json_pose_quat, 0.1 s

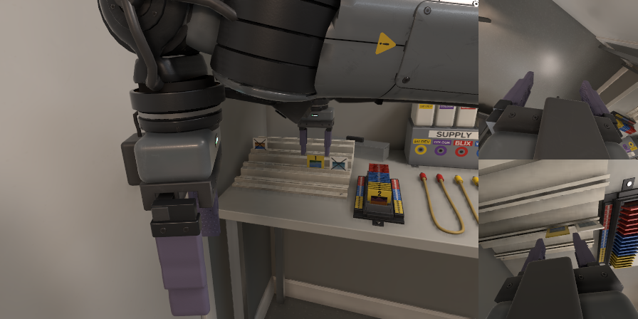R 301 -437 99, 0 0 -100, -93 36 0, 57. L 539 199 221, 0 0 -100, 0 -100 0, 94. Base. Camera 487 438 397, 4 -94 -34, -100 -2 -6
{"right": {"position": [0.301, -0.437, 0.099], "rotation": [0.001, -0.567, 0.823, 0.000], "gripper": 0.057}, "left": {"position": [0.539, 0.199, 0.221], "rotation": [0.000, -1.000, 0.000, 0.000], "gripper": 0.094}, "base": [0.000, 0.000, 0.000]}

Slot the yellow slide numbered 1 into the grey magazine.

{"right": {"position": [0.301, -0.436, 0.096], "rotation": [0.001, -0.567, 0.824, -0.001]}}
